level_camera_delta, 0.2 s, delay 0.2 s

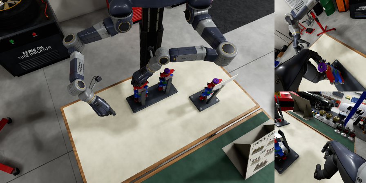R -169 892 397, 26 94 22, 66 -1 -75, 29, tips 16 17 107, 16 77 108, 6 43 74, -10 40 66, -21 39 60. L -2 853 548, 0 100 0, 96 0 29, 34, tips 15 -22 124, 24 -70 125, 6 -70 125, -10 -41 66, -21 -39 59. Base. Camera 1094, -2 87 50, 100 2 0

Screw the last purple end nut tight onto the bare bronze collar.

R500500500500500500501i500500500m500500499r500500500l500500500 L500500500500500500479t501485497i499509498m500509497r500500499l500500499 B500500500
